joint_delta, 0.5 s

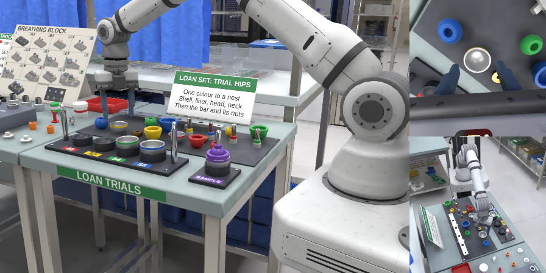R joints -3 49 69 0 62 34, 731 36 59, 0 0 -100, -51 -86 0, 60. Torso joints 421. Camera -105 752 359, 57 -76 -32, -80 -60 2

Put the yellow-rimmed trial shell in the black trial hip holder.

R501509501499488500500
